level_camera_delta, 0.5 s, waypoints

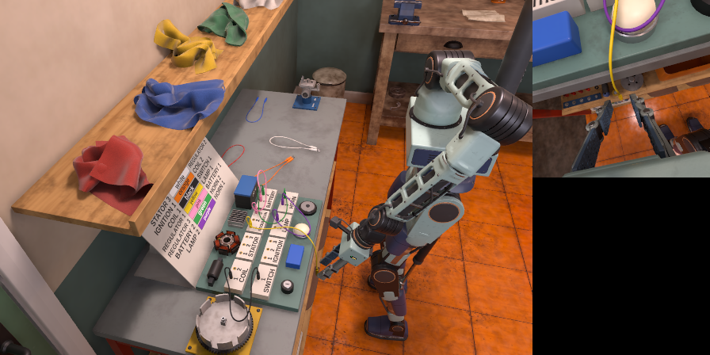R 144 989 712, -46 87 14, 27 -1 96, 40. Base. Camera 1721, -2 66 75, 100 3 0

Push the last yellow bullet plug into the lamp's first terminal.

R496505499499500499500
